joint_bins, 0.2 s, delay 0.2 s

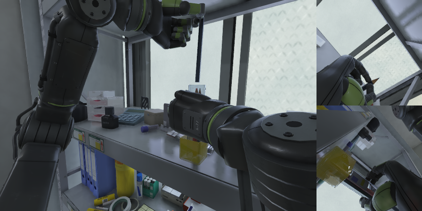R joints 144 10 -96 109 -147 41 -161, 401 188 1438, 96 26 9, -26 97 0, 32, tips 15 23 124, 24 69 125, 6 70 125, -10 43 56, -22 42 51. L joints 137 49 -61 97 75 -78 131, 408 179 1636, 61 -79 1, -79 -61 1, 0, tips 18 -35 106, 19 -53 108, 7 -44 65, -10 -42 58, -22 -41 53. Torso joints 464. Camera 95 59 1494, 78 61 -14, 62 -79 0

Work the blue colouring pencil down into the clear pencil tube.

128 128 128 128 128 128 128 46 128 128 128 128 128 128 128 128 128 128 128 128 128 128 128 126 130 128 132 124 132 130 0 128 128 128 128 128 128 128 128 128 128 128 128 128 128 128 128
